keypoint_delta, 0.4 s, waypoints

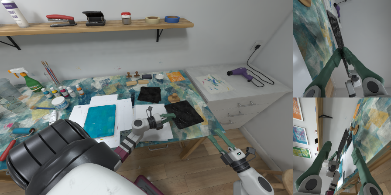R 342 519 226, -35 1 94, 0 100 -1, 58. L 152 526 340, 93 8 35, 8 -100 4, 1. Camera 654, 0 73 68, 100 0 0

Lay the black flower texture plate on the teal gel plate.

R535501462498486499498510500 L433496470466518559466509557
